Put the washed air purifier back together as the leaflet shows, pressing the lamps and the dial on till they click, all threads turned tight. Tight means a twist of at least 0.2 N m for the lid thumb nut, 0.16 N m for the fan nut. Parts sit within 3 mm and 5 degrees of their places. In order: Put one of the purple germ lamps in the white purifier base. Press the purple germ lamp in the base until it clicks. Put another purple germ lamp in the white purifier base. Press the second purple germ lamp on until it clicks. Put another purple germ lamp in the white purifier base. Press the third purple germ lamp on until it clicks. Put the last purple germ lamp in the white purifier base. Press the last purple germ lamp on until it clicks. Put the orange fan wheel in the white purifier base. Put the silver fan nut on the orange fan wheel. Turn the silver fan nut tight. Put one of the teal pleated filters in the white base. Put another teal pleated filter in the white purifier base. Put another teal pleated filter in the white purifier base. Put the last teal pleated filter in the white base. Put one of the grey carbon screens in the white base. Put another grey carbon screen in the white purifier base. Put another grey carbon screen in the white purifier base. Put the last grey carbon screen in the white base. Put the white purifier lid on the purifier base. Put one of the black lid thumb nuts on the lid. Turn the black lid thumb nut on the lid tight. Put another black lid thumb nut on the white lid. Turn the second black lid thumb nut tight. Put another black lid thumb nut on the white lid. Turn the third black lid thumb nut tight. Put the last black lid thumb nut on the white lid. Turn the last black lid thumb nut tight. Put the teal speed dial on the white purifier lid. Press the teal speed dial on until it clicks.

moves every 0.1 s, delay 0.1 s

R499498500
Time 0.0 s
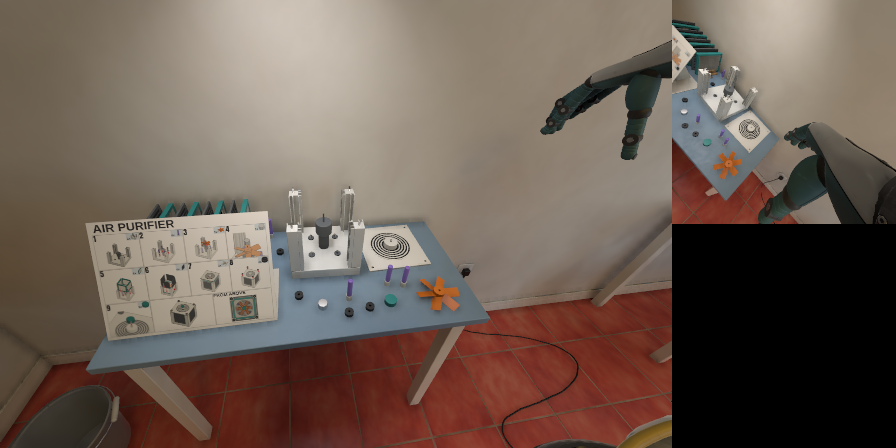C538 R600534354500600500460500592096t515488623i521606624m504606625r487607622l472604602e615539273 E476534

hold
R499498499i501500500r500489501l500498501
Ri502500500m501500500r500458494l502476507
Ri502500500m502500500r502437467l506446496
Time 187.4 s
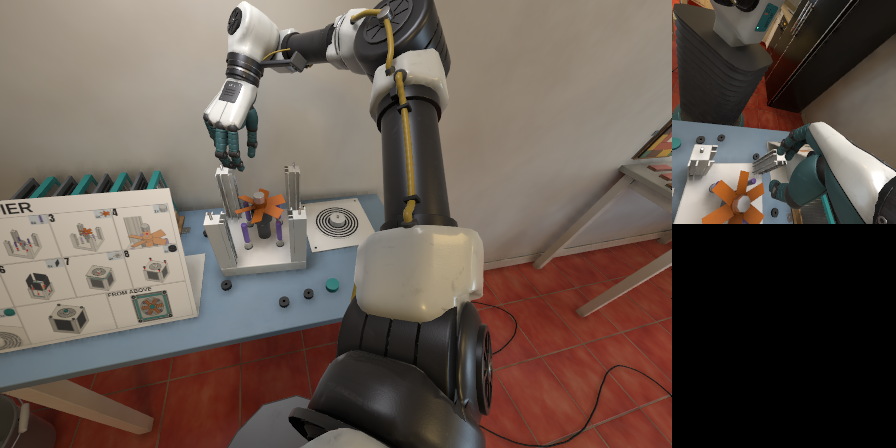C545 R458573368500600499467499406036t515521624i524572625m506572625r490540566l478539559e520516343 E436542

B514512496
B520517494
B526522492
B531526491
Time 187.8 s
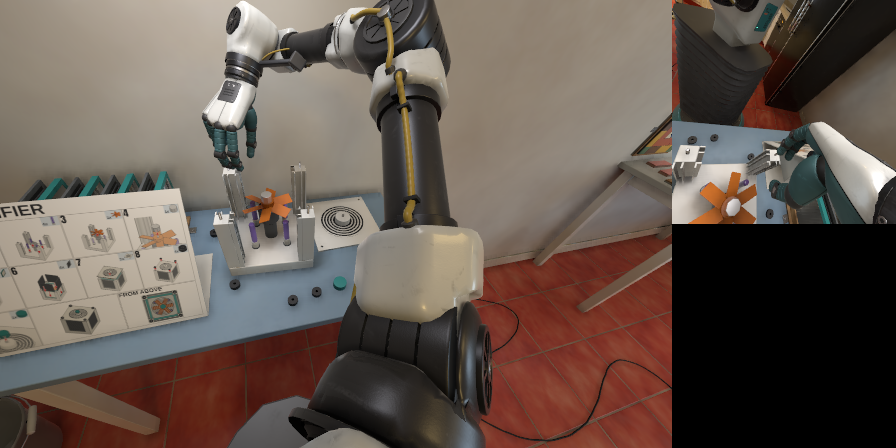C545 R457573368500600499467499406036t515521624i524572625m506572625r490540566l478539559e521516343 E436542

B536530490
B540533489
B542536488
B545538487
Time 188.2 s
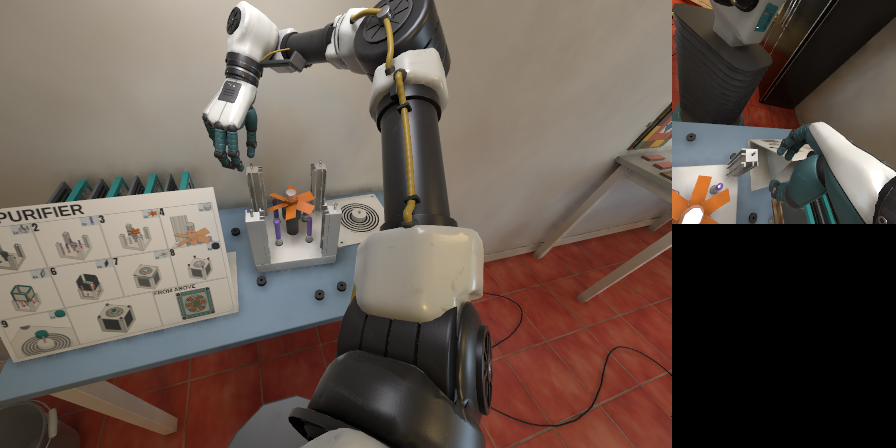C545 R457573368500600499467499406036t515521624i524572625m506572625r490540566l478539559e522516343 E436542

B547539486
B548540486
B549541486
B549541486
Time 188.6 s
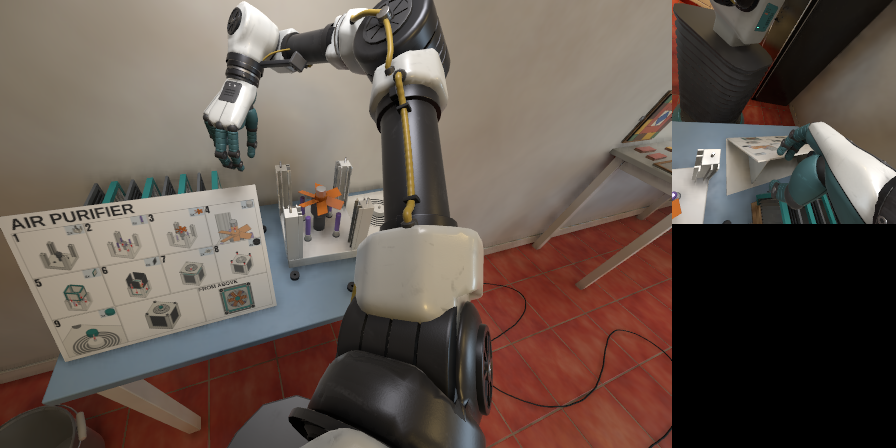C545 R457573368500600499467499406036t515521624i524572625m506572625r490540566l478539559e523516344 E436542

B547539487
B545538487
B543536488
B540533489
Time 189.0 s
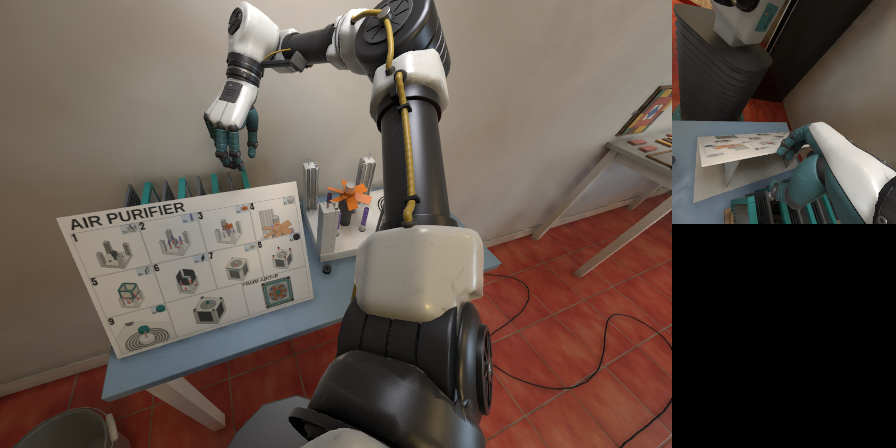C545 R458573368500600499467500406036t515521624i524572625m506572625r490540566l478539559e523516344 E436542

B535529490
B530525491
B525522492
B520517494
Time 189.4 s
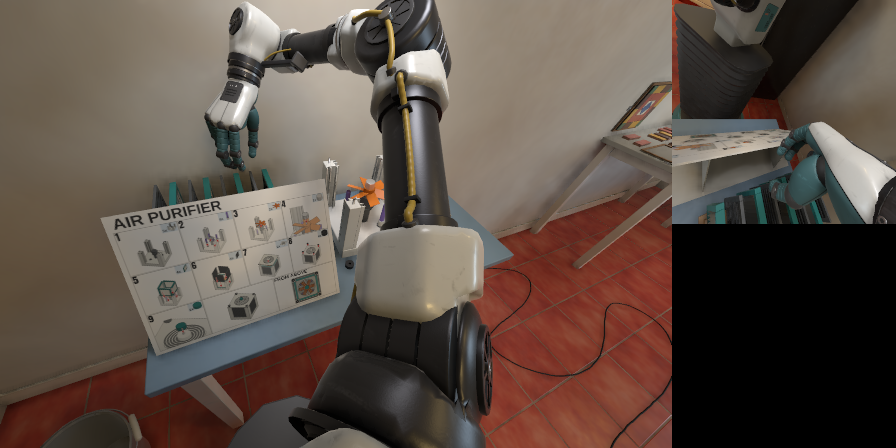C545 R458573368500600499467500406036t515521624i524572625m506572625r490540566l478539559e523516343 E436542

B514512496
B508507498
hold
hold
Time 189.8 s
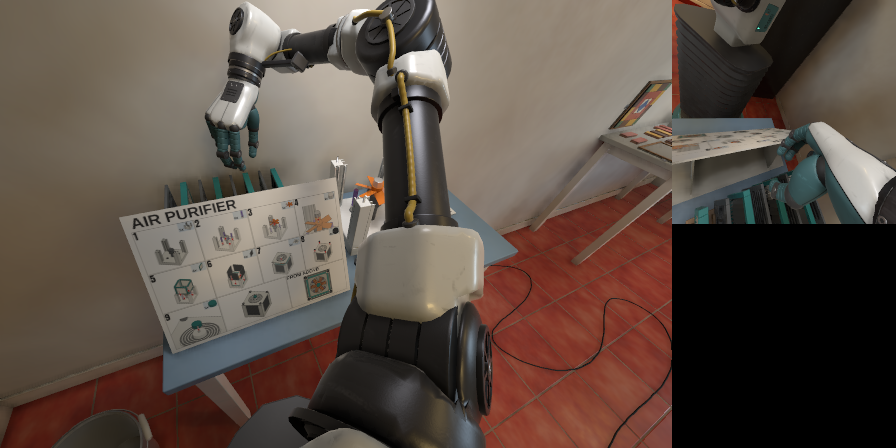C545 R458573368500600499467500406036t515521624i524572625m506572625r490540566l478539559e522517343 E436542

R500499499500502500500t500503500i500496500m500497500 B500500500
R496501500500505500500t500505500i500495500m500496500
R489506502500509500500i500495500m500496500
R486511506501513500500t500504500i500497500m500496500
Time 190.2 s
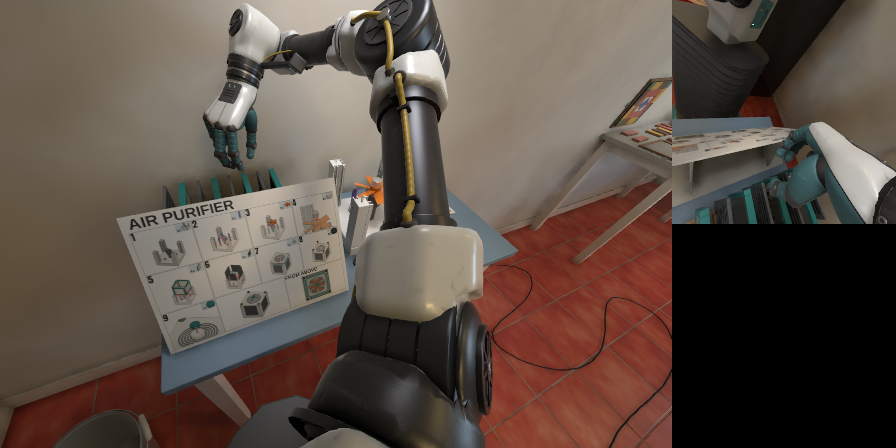C545 R456574369500600499462499407029t515524624i524568625m506569625r490540566l478539559e520517343 E436542

R484514509501515500500m500499500
R482516510500517500500t501511497i499494498m500495498r500500498l501500499
R480516510500518500500t500504499i500497499m500498499r500499500l501500500
R480517511501518501500t501513496i499493498m500493498r500500498l500500498
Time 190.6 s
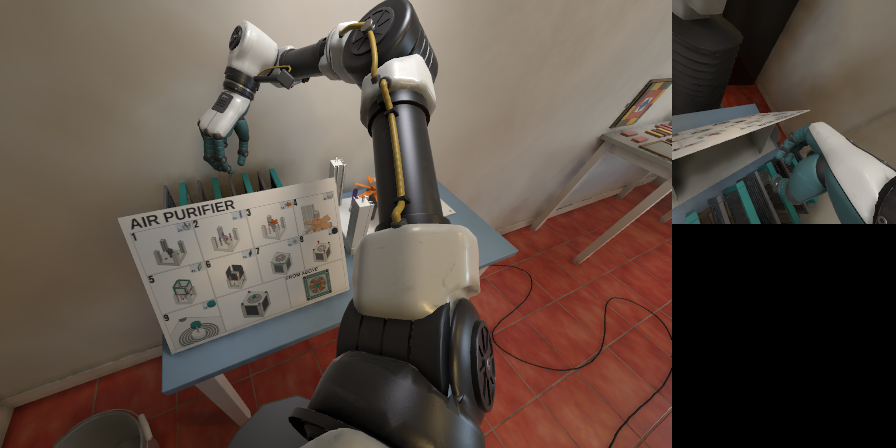C545 R449581373501600499442500419017t515532623i523563624m506565624r490540565l479539559e517519344 E436542

R480517511501517501500t500500501i500501500m500500501r500500501l500500501
R480517511501517501500t501510497i499496499m500496499r500501498l500500499
R480517511501518500500t499491503i501505502m500504502r500500501l500500501
R481516510501518500500l500500501
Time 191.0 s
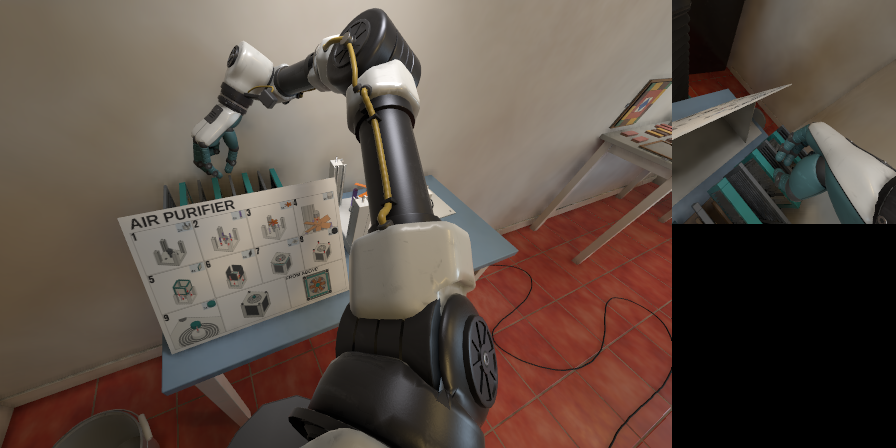C545 R440589379500600499423500437007t516539621i523560624m506562624r490541564l479539558e513522345 E436542

R483517509501516501500
R486517507501514501500i500502500
R491515504501510500500
R496511501500506500500
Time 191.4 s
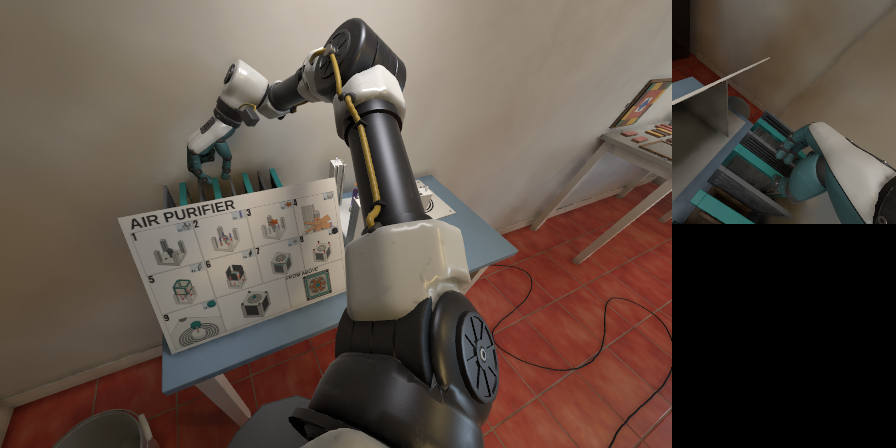C545 R433598383500600500410500456022t515529625i524565625m506566625r490540566l479539560e508524345 E436542

R500506499500503501500
hold
hold
hold
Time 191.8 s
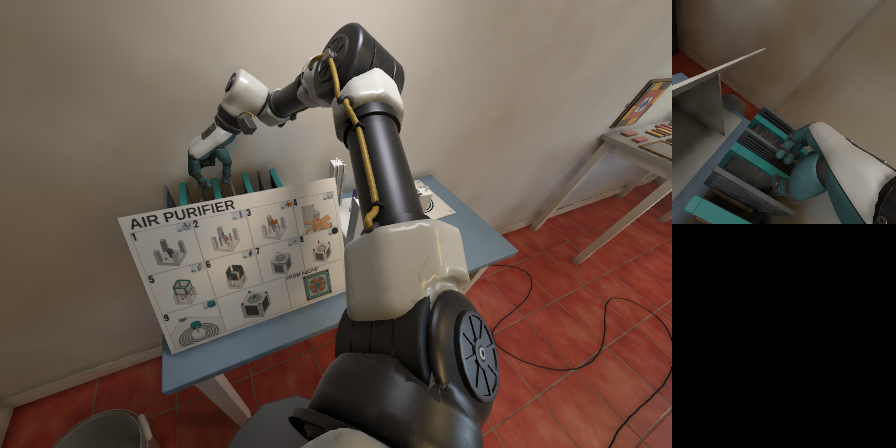C545 R432600384500600500409500459022t515528625i524566625m506566625r490540566l479539560e508525346 E436542

hold
hold
R500498498
R499498498
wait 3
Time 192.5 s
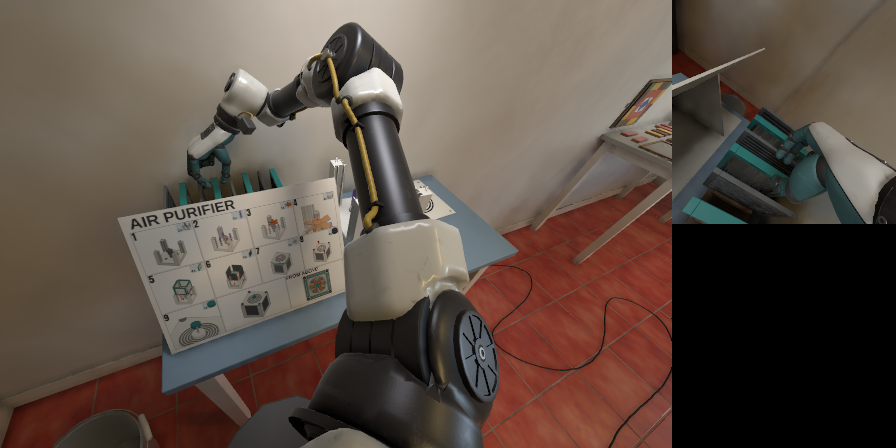C545 R432600383500600500409500459022t515528625i524566625m506566625r490540566l479539560e508525346 E436542

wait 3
R501502498
R501507497
R501515497
R500520497
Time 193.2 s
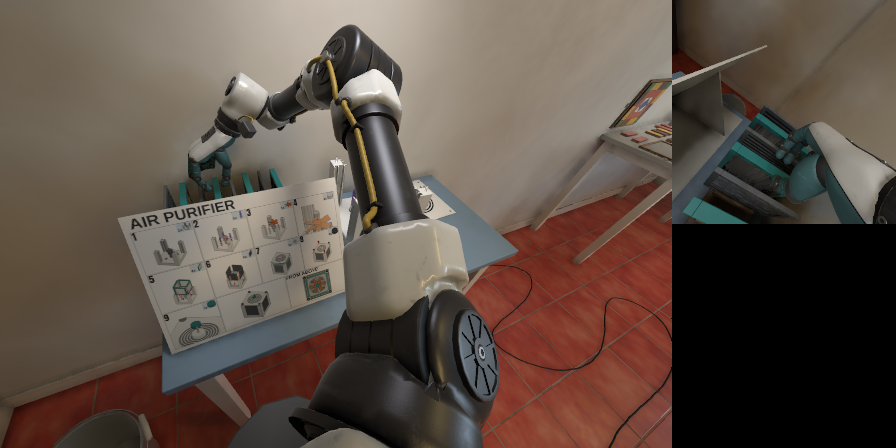C545 R432603383500600500409500459022t515528625i524566625m506566625r490540566l479539560e508526346 E436542

R500518498
R501511498
R501503498
hold
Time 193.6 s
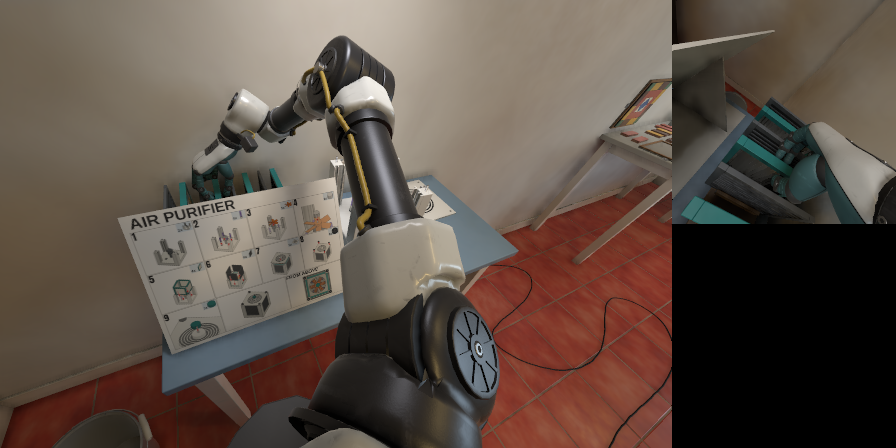C545 R432610383500600500409500459022t515528625i524566625m506566625r490540566l479539560e506529346 E436542

hold
Rt501511499i498496500m498494499
Rt502515496i498493498m498493497
Rt502516496i499493498m499493497
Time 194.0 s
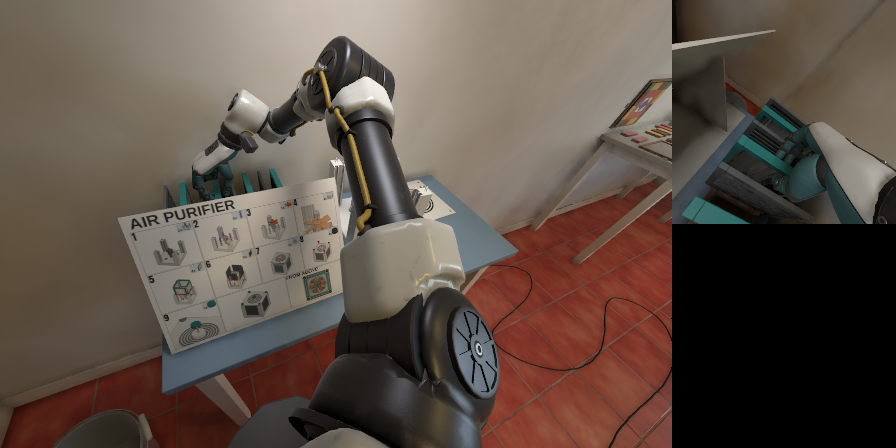C545 R432610383500600500409500459015t515534624i522564625m505563625r490540566l479539560e506529347 E436542

Rt503516494i499493498m500493497
R501498498t502517494i500493498m500493497
Rt502517493
hold
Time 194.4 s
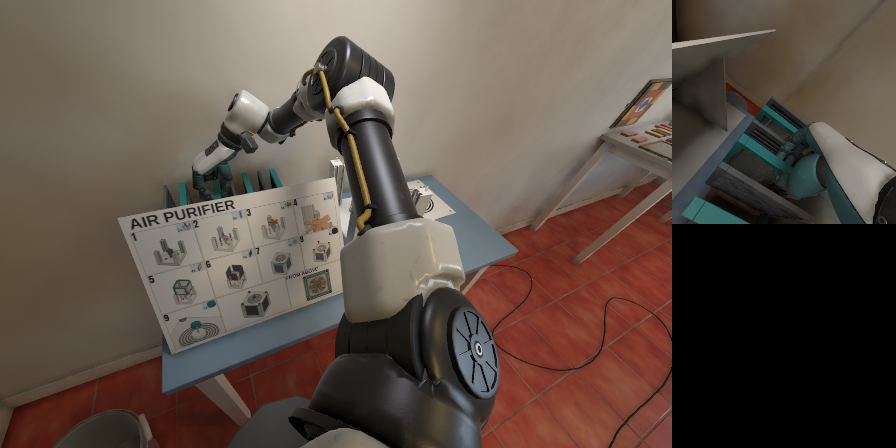C545 R432610383500600500409500459010t516537623i522562625m504562624r490540566l479539560e506529347 E436542

hold
Rt502516494
hold
hold
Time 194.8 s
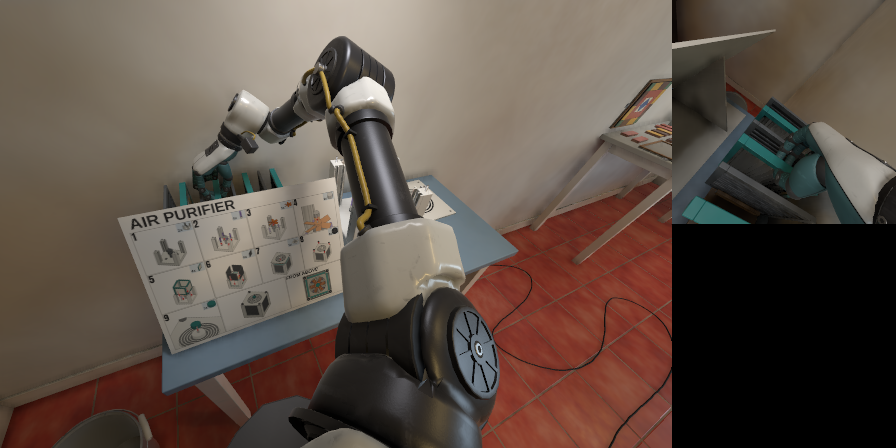C545 R432610383500600500409500459010t516537623i523562625m504562624r490540566l479539560e506529347 E436542

hold
R500491499
R500483499
R501470498
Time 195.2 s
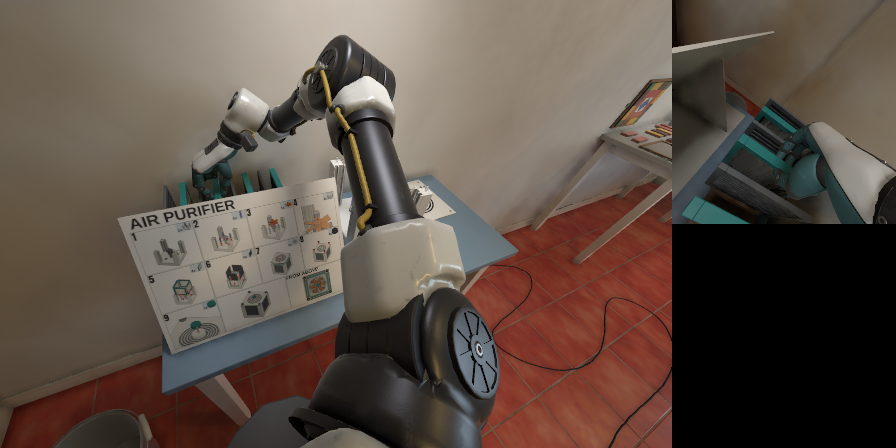C545 R432608383500600500409500459010t516537623i523562625m504562624r490540566l479539560e506529346 E436542

R501458497
R501449497
R501446496500501499500
R501446493
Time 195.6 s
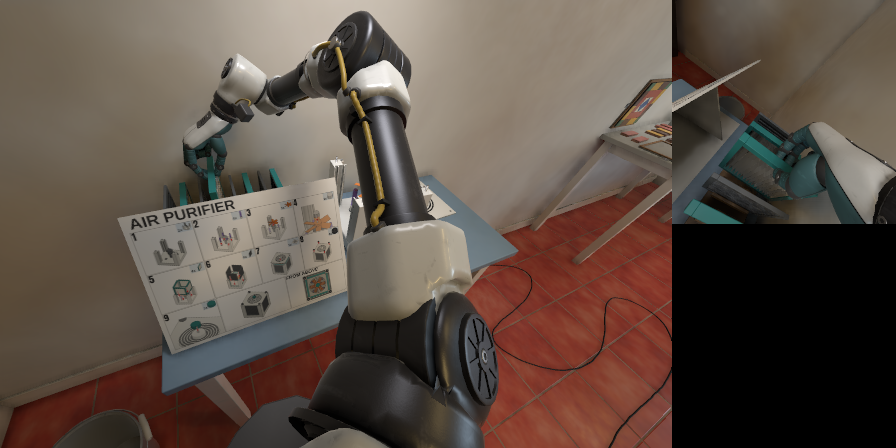C545 R432591383500600500409500459010t516537623i523563625m504562624r490540566l479539560e510523345 E436542

R502446491500502500500
R506447493500506500500
R512448496500510500500
R518451503500513500500
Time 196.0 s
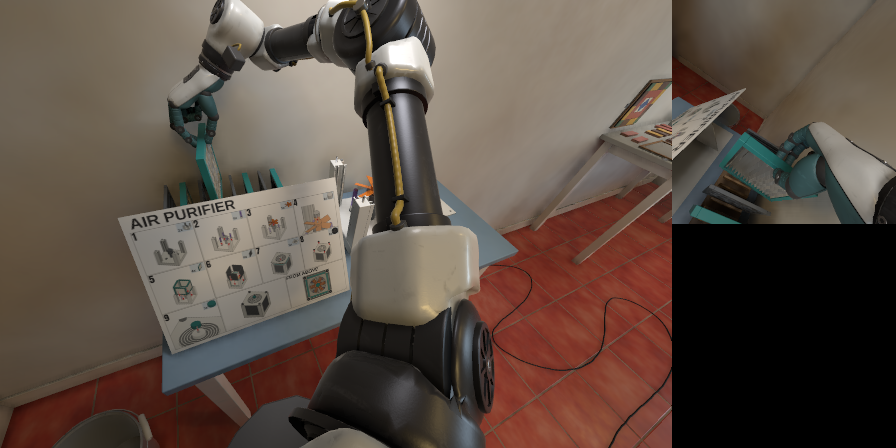C545 R434568380500600500406500466010t516537623i523563625m504562624r490540566l479539560e514514341 E436542

R523455509500516500500
R526457512500517500500
R526457511500517500500
R525459507500515500500
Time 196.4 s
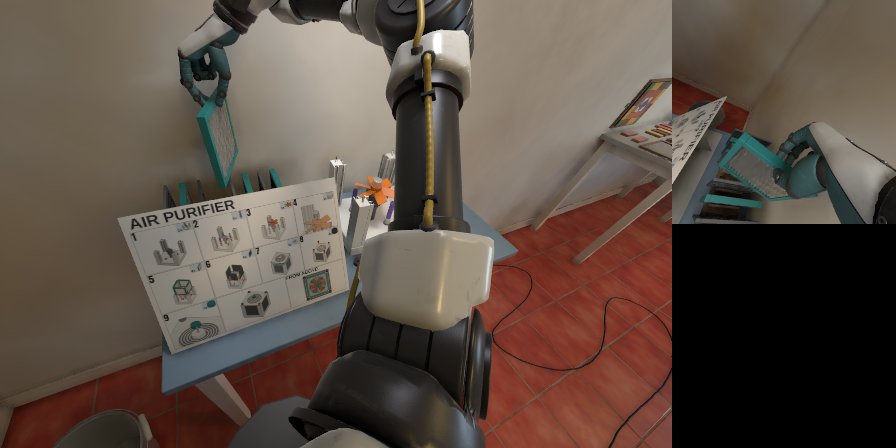C545 R443549385499600500401499489010t516537623i523563625m504562624r490540566l479539560e524510338 E436542

R524461503500512500500
R517473500500508500500
R509485499500506500500
R503494499
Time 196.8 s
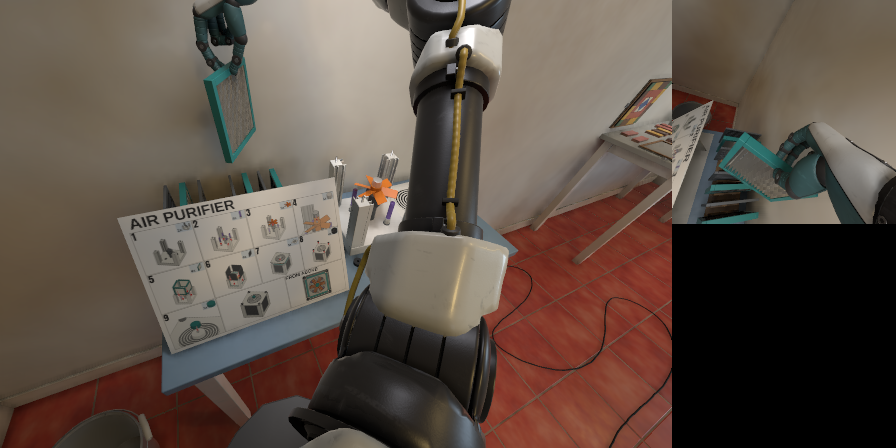C545 R452536387499600500400499505010t516537623i523563625m504562624r490540566l479539560e531507336 E436542

R501497499
hold
hold
B499500499
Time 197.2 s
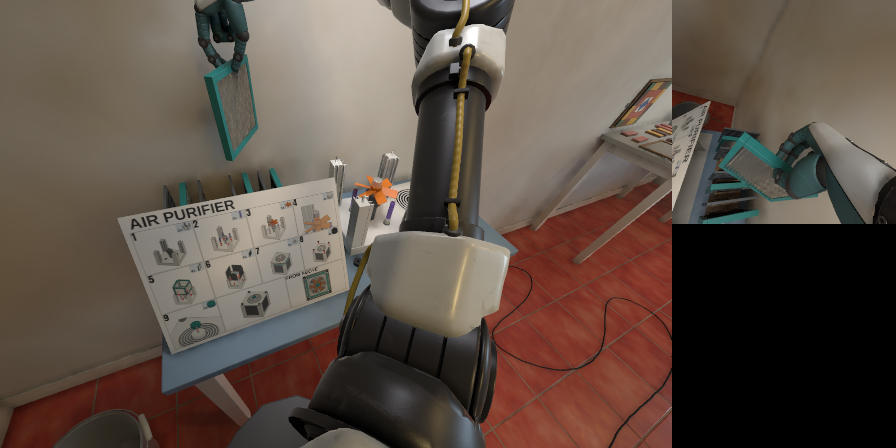C545 R452536387499600500400499507010t516537623i523563625m504562624r490540566l479539560e532507335 E436542

B491499492
B477496479
B464494467
R510495496 B455493459
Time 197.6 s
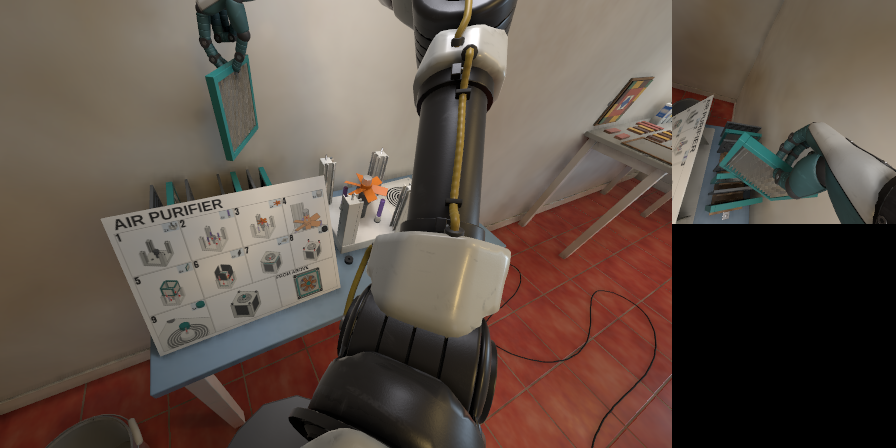C545 R454536387500600500400500507010t516537623i523563625m504562624r490540566l479539560e532506336 E436542

B452493457
B457494461
B469496471
B485498485
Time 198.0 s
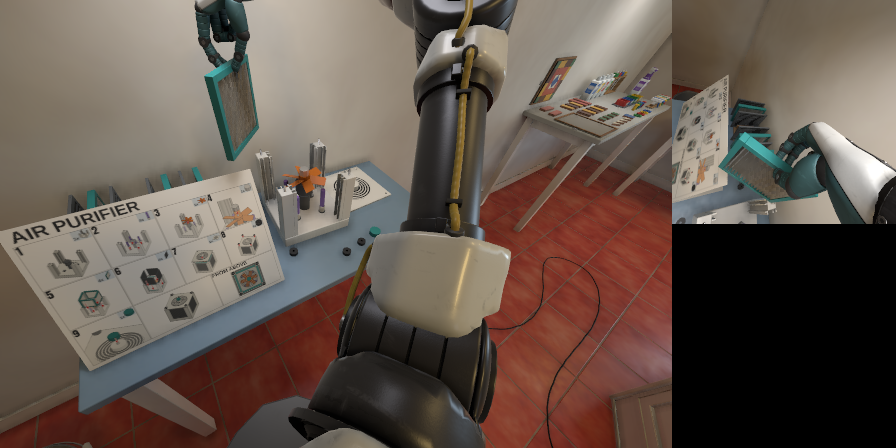C545 R452535387498600500400498507010t516537623i523563625m504562624r490540566l479539560e527507337 E436542

hold
hold
hold
hold
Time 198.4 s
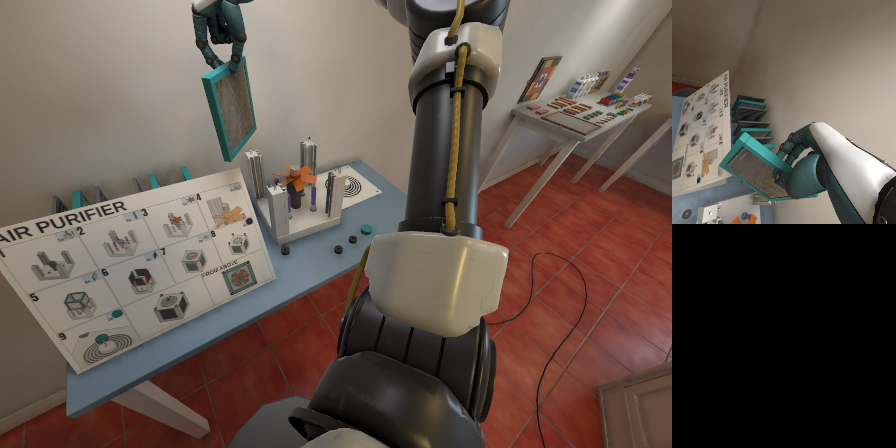C545 R452536387500600500400500507010t516537623i523563625m504562624r490540566l479539560e532506335 E436542

hold
hold
hold
hold
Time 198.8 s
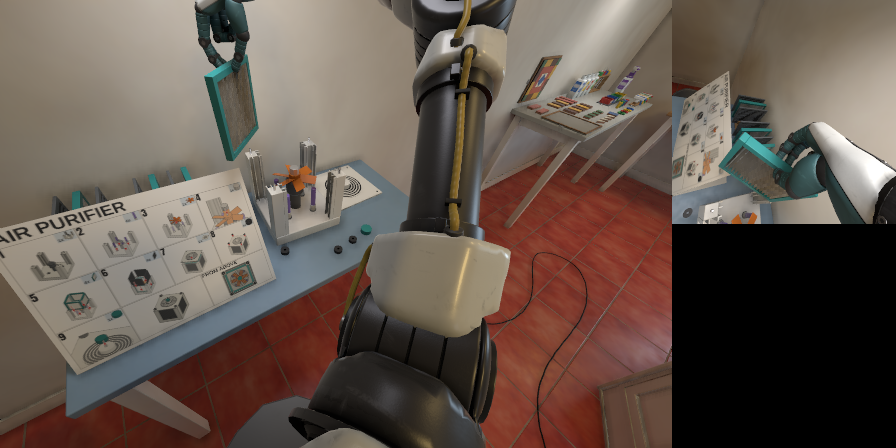C545 R452536387499600500400499507010t516537623i523563625m504562624r490540566l479539560e532507336 E436542

hold
hold
R502499500500502500500
R503501504500506500500
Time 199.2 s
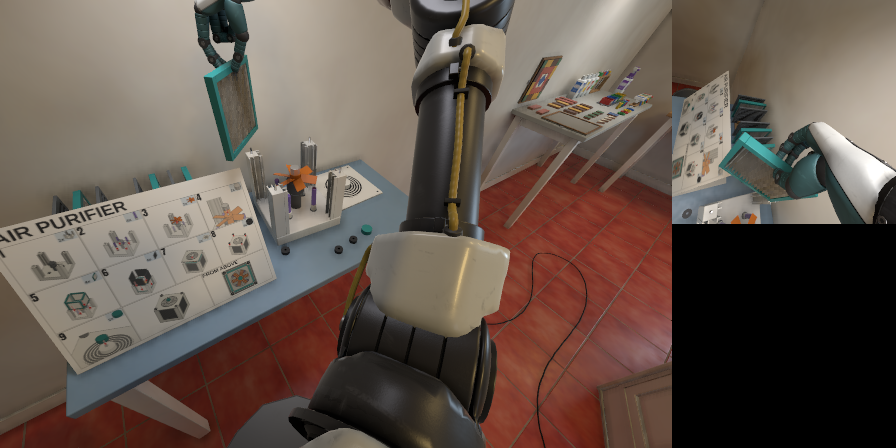C545 R452536387499600500400499507010t516537623i523563625m504562624r490540566l479539560e532507335 E436542

R506505513500511500500
R508509522500514500500
R510513529501517501500
R512515532501519500500
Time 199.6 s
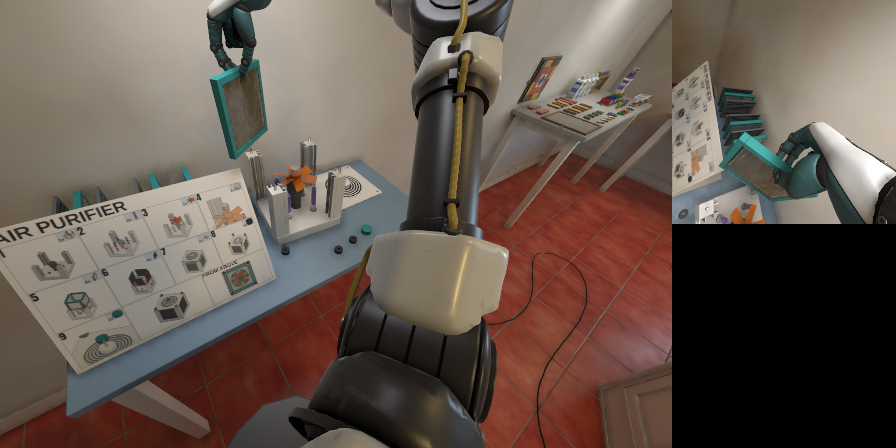C545 R455540395499600500403499524010t516537623i523563625m504562624r490540566l479539560e532509337 E436542

R512515533500519500500
R512514533501519500500
R512514533501519500500
R512514533501519500500
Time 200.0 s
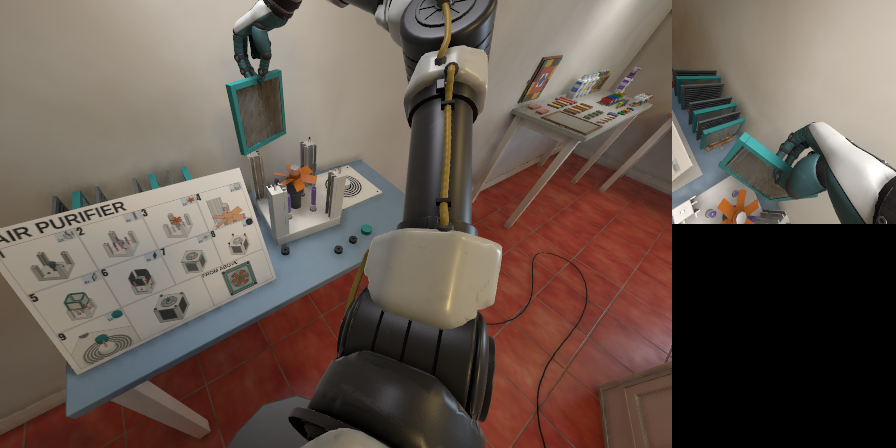C545 R460547410499600500414499551010t516537623i523563625m504562624r490540566l479539560e532513339 E436542

R512515533501519500500
R512515533501519500500
R511516530501518500500
R509516525501516500500
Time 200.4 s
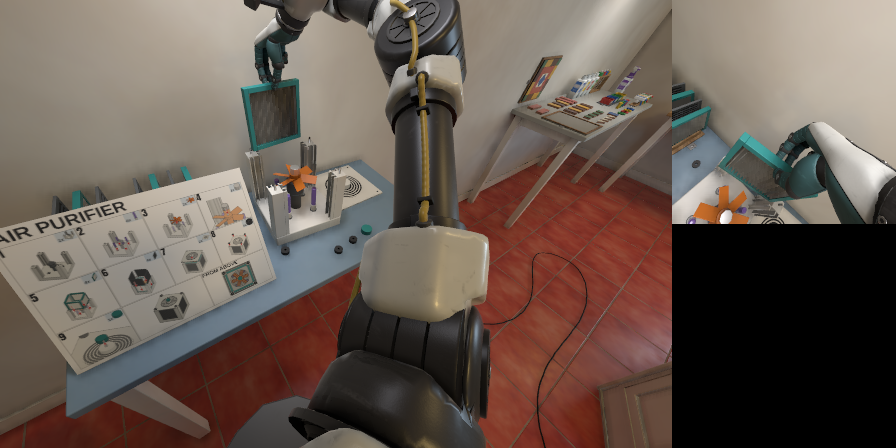C545 R465555425499600501432499573010t516537623i523563625m504562624r490540566l479539560e526517342 E436542

R506514515501512500500
R503511506501508500500
R502505500
hold
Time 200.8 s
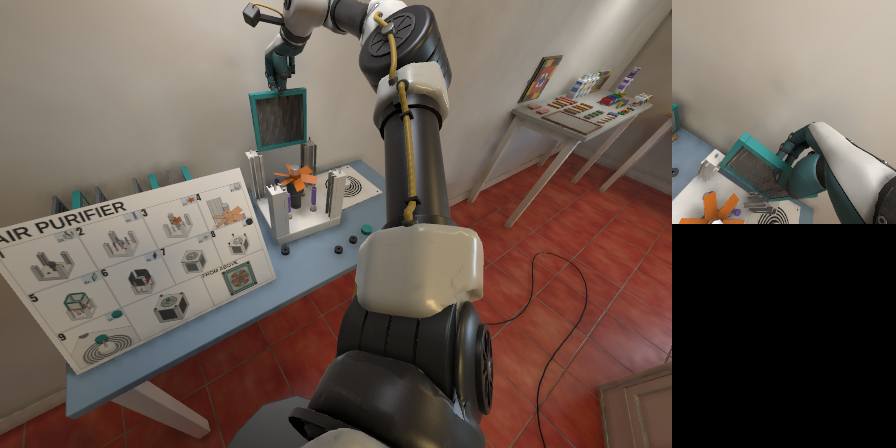C545 R467561432499600501444498583010t516537623i523563625m504562624r490540566l479539560e523520344 E436542

hold
R500498497
hold
hold
hold
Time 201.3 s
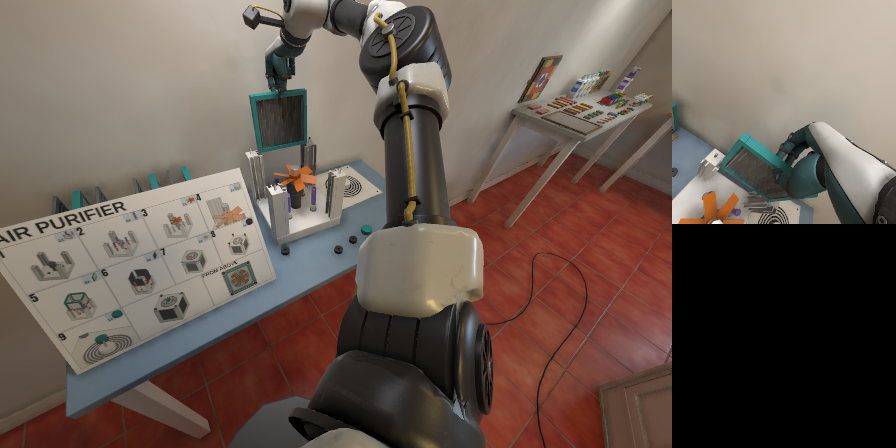C545 R467561432499600502444498583010t516537623i523563625m504562624r490540566l479539560e523520344 E436542

R501498496
hold
hold
hold
hold
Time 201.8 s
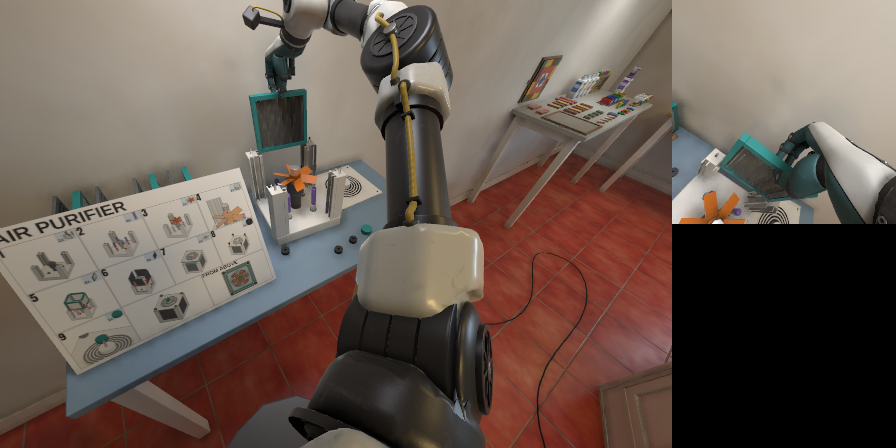C545 R467561432499600502444498583010t516537623i523563625m504562624r490540566l479539560e523520344 E436542

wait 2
R502498497500500501500
R503498496500500502500
hold
R501498497
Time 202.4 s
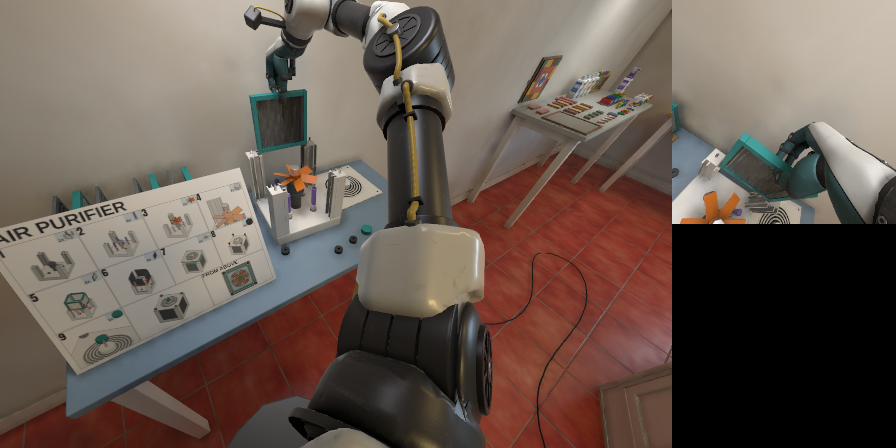C545 R467562431498600502444498583010t516537623i523563625m504562624r490540566l479539560e525520344 E436542

hold
hold
hold
hold
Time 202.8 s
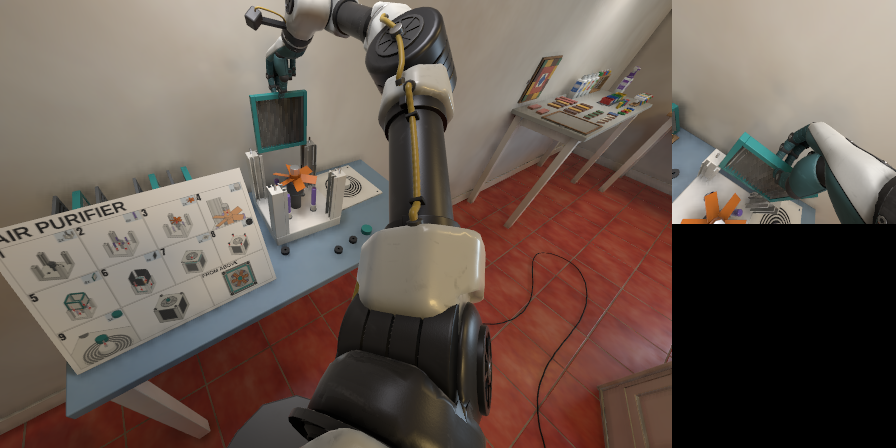C545 R467562431498600502444497583010t516537623i523563625m504562624r490540566l479539560e525520344 E436542

hold
hold
hold
R502498498
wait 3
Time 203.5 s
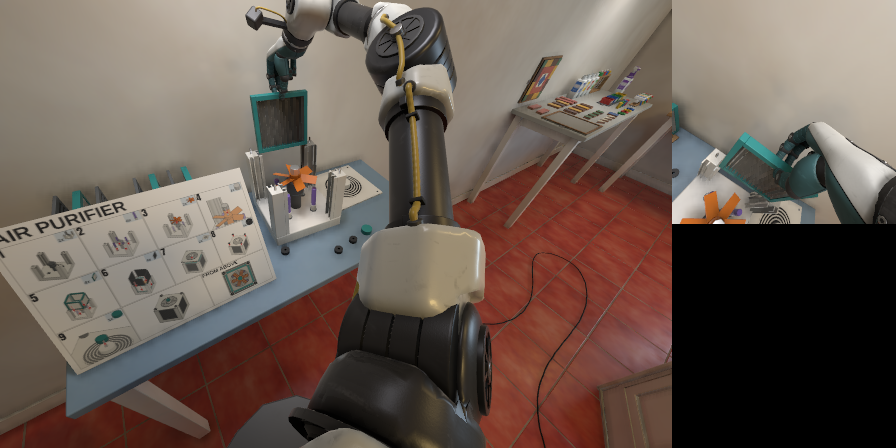C545 R467562432498600502444497583010t516537623i523563625m504562624r490540566l479539560e525520344 E436542

R501499497
R501500497
R501500497
R501501497
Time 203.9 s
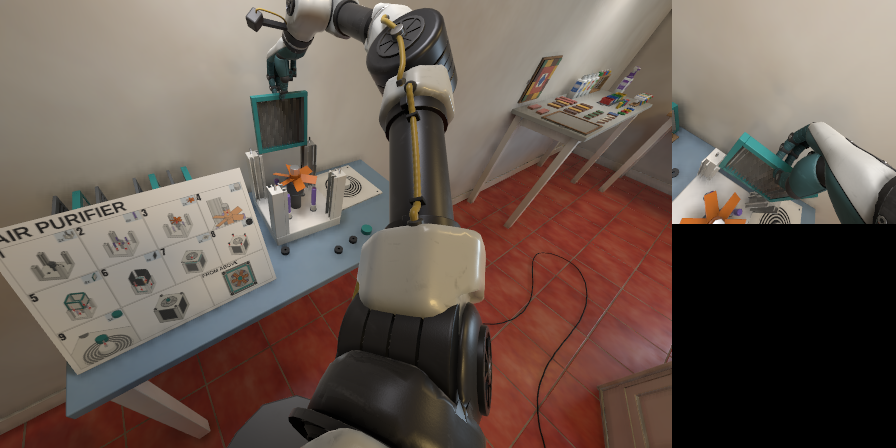C545 R467562432498600502444497583010t516537623i523563625m504562624r490540566l479539560e525521344 E436542

R501501497
R501501497
R500501498
R500501498
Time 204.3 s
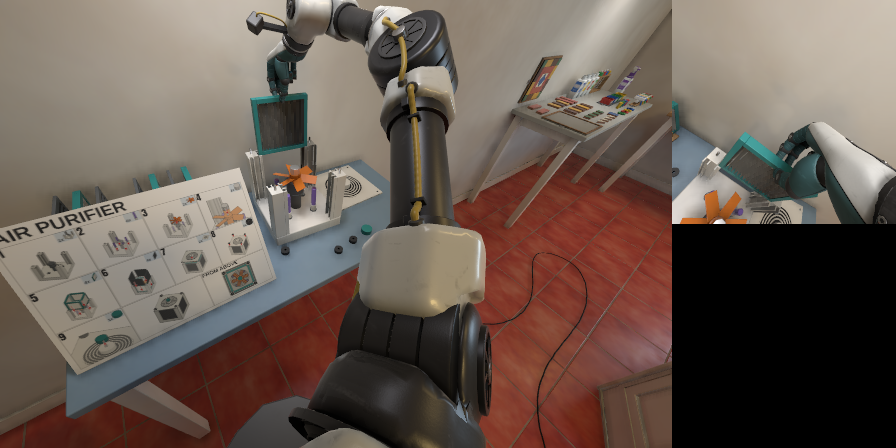C545 R467564431498600502444497583010t516537623i523563625m504562624r490540566l479539560e526521344 E436542

R501501497
R501501497
hold
hold
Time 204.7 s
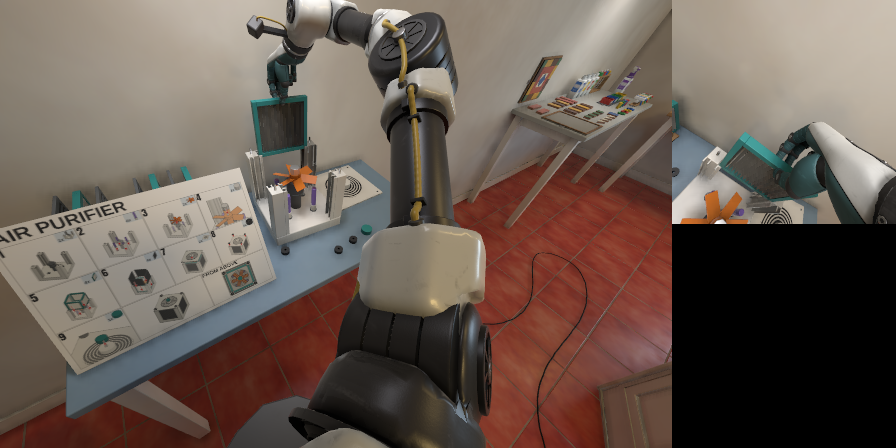C545 R467565431498600501444497583010t516537623i523563625m504562624r490540566l479539560e526521344 E436542

hold
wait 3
R501504497
R501512497
R501523498
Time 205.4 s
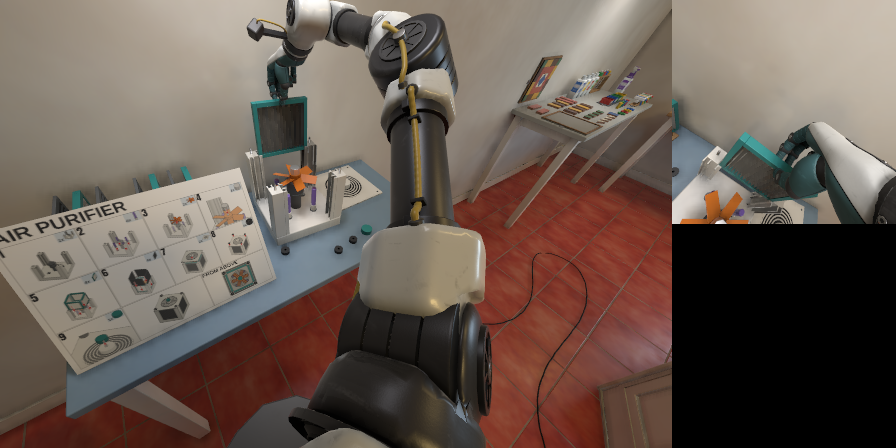C545 R467567431498600502444497583010t516537623i523563625m504562624r490540566l479539560e526522345 E436542

R501532498
R501539497
R501541497
R501540498
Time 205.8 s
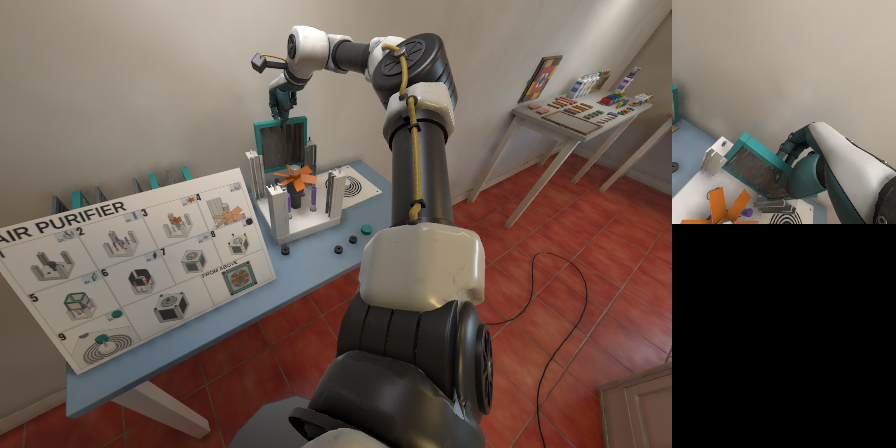C545 R467582431498600501444497583010t516537623i523563625m504562624r490540566l479539560e528526346 E436542

R501539498
R501533497
R501525497
R501516497
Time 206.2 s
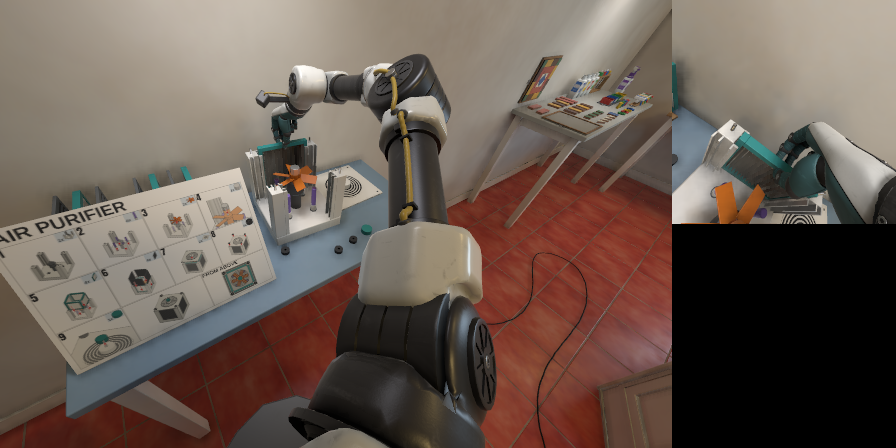C545 R467599431498600501444498583010t517537623i523563625m504562624r490540566l479539560e528532348 E436542

R501510497
R501503497
hold
R501499498
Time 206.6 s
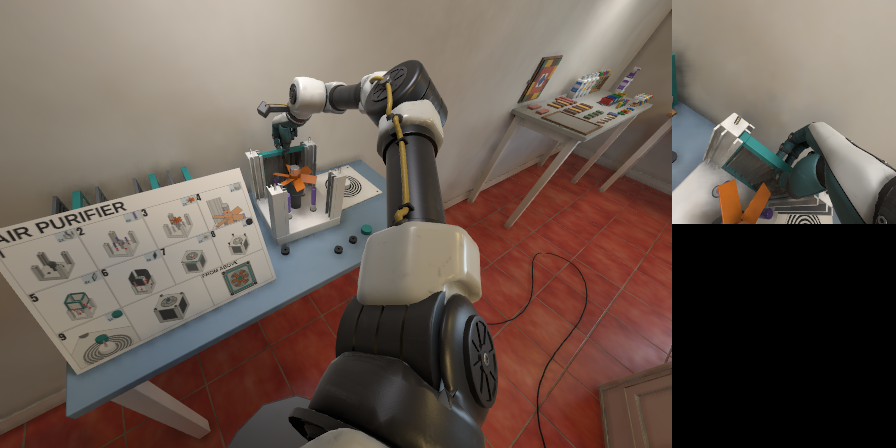C545 R467603432498600502444497583010t517537623i523563625m504562624r490540566l479539560e528534349 E436542

R501499498
Rt501512496i499494498m500495498
Rt500504499i500498500m500498500
Rt500499500i500501500m500501500
Rt500497500i500503500m500503500
R501498497
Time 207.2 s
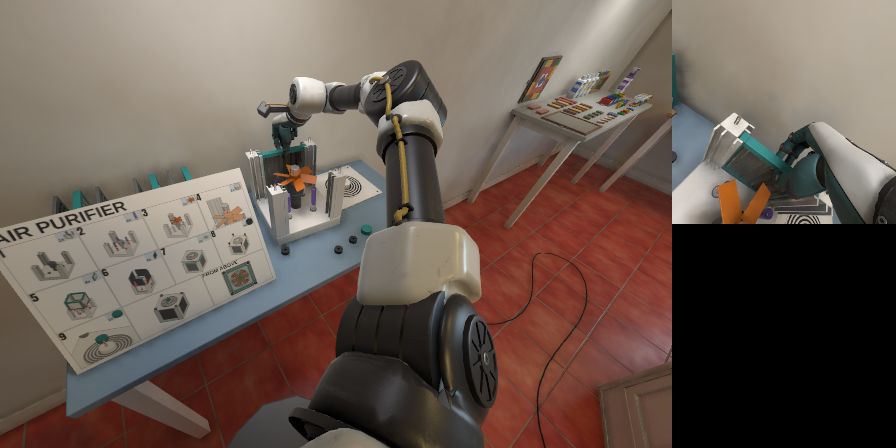C545 R467603432498600502444497583013t517536624i523564625m504563624r490540566l479539560e527535349 E436542

R501492497
R500484497500499501500t500496500i500499500m501499500
R499477495500494500500t499495500i501499500m502500500
R496476492500489500500t499495501m502500501
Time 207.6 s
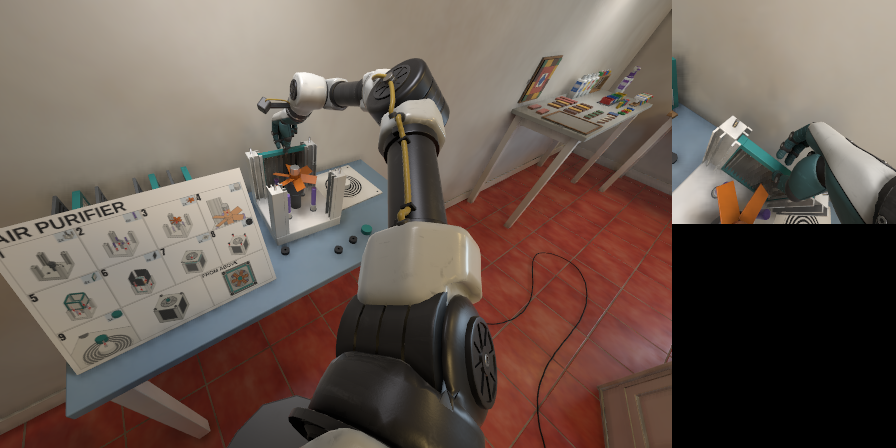C545 R467600431497600501443497582017t516532623i523565625m504564624r490540566l479539560e528534348 E436542

R489480485500485500500i501500500m501501501
R482486478500482500500
R477490471500481499500
R475492466500481499500i500501500
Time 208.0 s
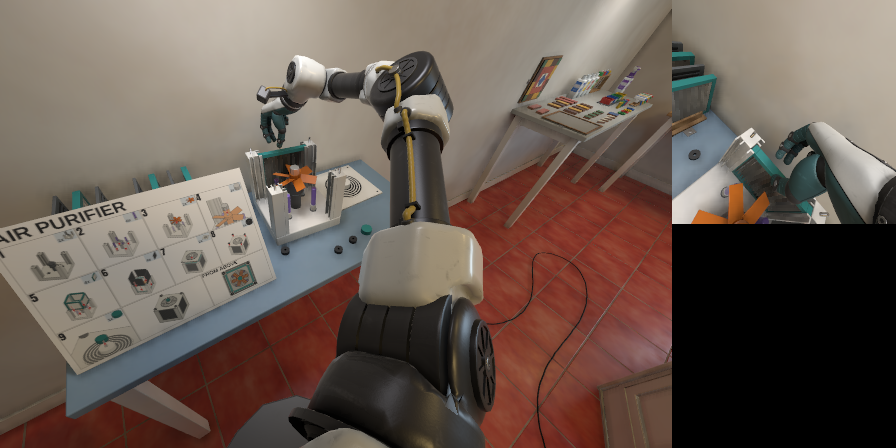C545 R461593425497600501425498566022t515528624i524565625m506565625r490540566l479539560e529532348 E436542

R476492464500482500500
R478491463500482500500
R479491463500481500500
R479492464499481500500
